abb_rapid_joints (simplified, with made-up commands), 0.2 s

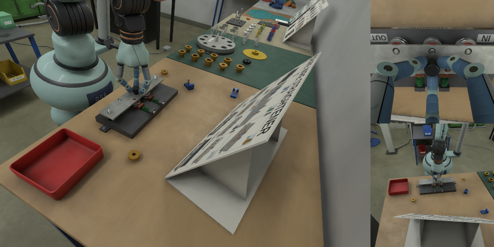R joints 14 -2 130 3 42 -77, 302 -80 69, 0 0 -100, 49 87 -1, 21, tips 0 -17 147, 14 9 147, -19 11 147. Torso joints 224. Base. Camera 650 -495 423, -26 68 -68, 88 45 12
MoveAbsJ [14.3,-1.7,130.1,3.2,42.2,-77.1], v10, fine, tool0;
g_MoveTo 21.2;
Set_thumb [0.0,-17.4,146.8];
Set_index [14.3,8.8,147.1];
Set_middle [-18.6,11.2,147.0];
Set_torso [223.6];
Set_base [0.0,0.0,0.0];

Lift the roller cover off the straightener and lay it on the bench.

g_MoveTo 3.0;
Set_thumb [0.0,-1.4,137.8];
Set_index [-5.7,-3.2,133.1];
Set_middle [5.4,-2.8,133.0];
Set_base [-0.1,0.0,0.0];
